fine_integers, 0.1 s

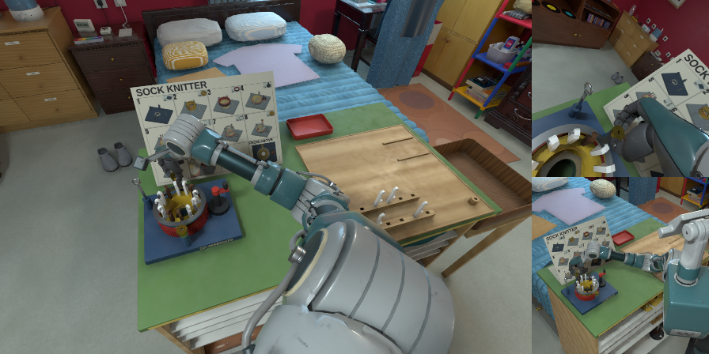R 567 -380 99, 1 0 -100, 97 -26 1, 19, tips 15 30 124, 24 65 125, 6 63 125, -10 40 63, -21 39 57. Base. Head -60 48. Camera 92 -73 648, 34 -58 -74, -87 -50 0
56668,-38013,9862,24887,19088,88,1873,1507,3019,12379,2362,6473,12490,569,6310,12498,-978,3978,6340,-2095,3902,5717,0,0,0,-10467,8331

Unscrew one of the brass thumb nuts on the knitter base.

56747,-38014,9923,23143,21198,93,359,1623,4349,12018,2263,5679,12291,576,5521,12199,-982,3984,6136,-2005,4002,5446,5,7,4,-10464,8330
